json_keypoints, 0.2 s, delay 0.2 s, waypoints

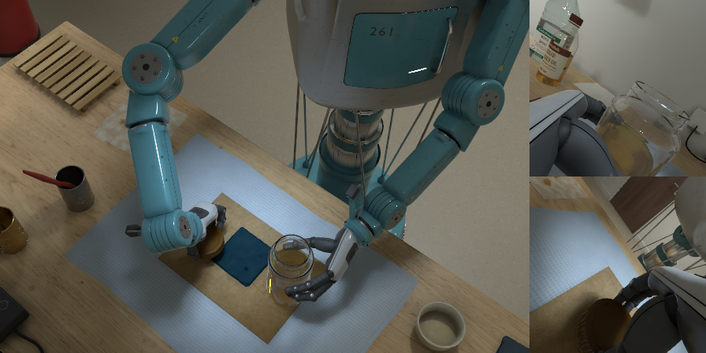R 374 -414 61, 7 7 -99, -84 54 -2, 66, tips 16 7 125, 21 88 126, 4 87 125. L 474 -253 98, -7 -96 -28, -100 7 0, 78, tips 15 -2 124, 21 -95 126, 4 -95 125. Camera 957 -380 1182, -54 8 -84, 12 99 2
{"right": {"points": [365.5, -423.0, 180.7, 410.2, -437.5, 62.2, 337.7, -391.3, 60.4], "thumb": [15.6, 6.6, 124.7], "index": [21.3, 87.9, 125.7], "middle": [3.9, 87.4, 125.1]}, "left": {"points": [482.6, -137.5, 131.0, 425.2, -248.9, 98.0, 523.0, -256.1, 97.9], "thumb": [15.4, -1.6, 124.4], "index": [20.8, -94.6, 125.6], "middle": [4.0, -94.7, 125.2]}}

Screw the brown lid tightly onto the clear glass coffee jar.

{"right": {"points": [375.9, -407.2, 279.2, 413.7, -416.9, 160.3, 351.3, -382.4, 159.0], "thumb": [15.3, 18.5, 124.6], "index": [21.1, 80.3, 125.7], "middle": [4.8, 81.8, 124.7]}, "left": {"points": [482.6, -137.1, 132.8, 432.8, -248.9, 98.6, 516.1, -254.8, 98.4], "thumb": [17.5, -42.7, 119.4], "index": [20.0, -66.6, 124.6], "middle": [4.2, -78.8, 124.2]}}
